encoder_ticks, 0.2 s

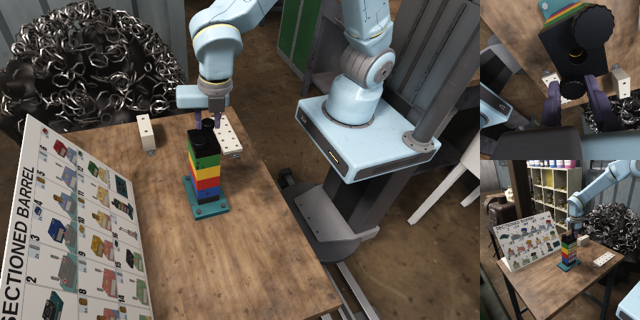R joints -11 27 1 103 -16 58 -80, 540 104 225, 1 0 -100, 98 -22 1, 29. Torso joints 540. Base. Camera 707 620 667, -29 -63 -72, -93 35 7
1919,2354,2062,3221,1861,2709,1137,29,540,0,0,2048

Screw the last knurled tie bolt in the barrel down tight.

1919,2354,2060,3221,1862,2709,1140,21,540,0,0,2048
